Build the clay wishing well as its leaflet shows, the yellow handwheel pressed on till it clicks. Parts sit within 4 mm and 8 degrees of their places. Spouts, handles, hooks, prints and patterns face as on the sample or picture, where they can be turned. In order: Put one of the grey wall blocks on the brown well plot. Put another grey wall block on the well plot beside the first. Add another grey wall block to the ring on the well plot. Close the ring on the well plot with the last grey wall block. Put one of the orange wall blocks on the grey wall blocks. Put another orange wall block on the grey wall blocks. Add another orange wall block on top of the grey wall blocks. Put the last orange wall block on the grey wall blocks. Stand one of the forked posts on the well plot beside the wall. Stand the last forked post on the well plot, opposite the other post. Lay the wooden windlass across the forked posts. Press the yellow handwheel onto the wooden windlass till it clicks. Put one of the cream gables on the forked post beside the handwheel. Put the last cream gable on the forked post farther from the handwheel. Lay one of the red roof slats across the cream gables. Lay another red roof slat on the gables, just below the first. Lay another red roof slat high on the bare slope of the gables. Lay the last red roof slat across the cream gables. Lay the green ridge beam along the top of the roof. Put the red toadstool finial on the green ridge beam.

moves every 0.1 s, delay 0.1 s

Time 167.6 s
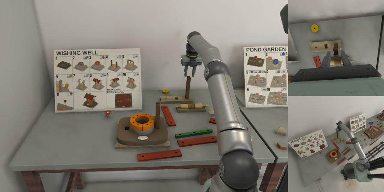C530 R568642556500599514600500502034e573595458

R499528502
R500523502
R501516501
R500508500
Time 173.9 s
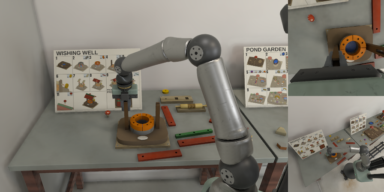C530 R478647473499599514600500502018e544557411

R500505500
R500505500
R500505500
R500505500
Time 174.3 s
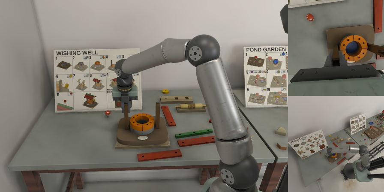C530 R478650473499599514600501502018e544557412

R500504500
R500503500
hold
hold
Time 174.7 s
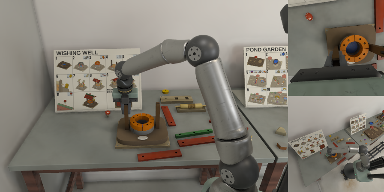C530 R478651473499599514600501502018e543558413

hold
R500500500500500500511
hold
hold
hold
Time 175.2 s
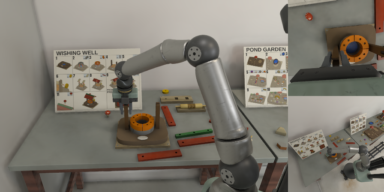C530 R478651473499599514600501502029e543558413

R500497500
R500491499
R500482499
R500472498
